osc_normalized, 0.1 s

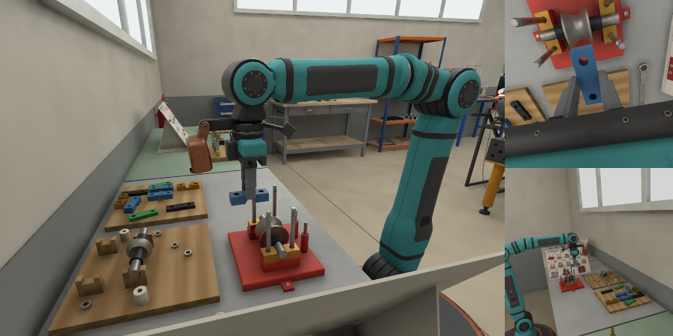R 547 46 1043, 0 0 -100, 0 100 0, 28. Base. Camera 667 551 1282, -23 -91 -34, -97 25 -1

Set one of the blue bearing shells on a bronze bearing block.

[-0.080, 0.075, 0.015, 0.000, 0.000, 0.000, 0.99, 0.000, 0.000, 0.000]
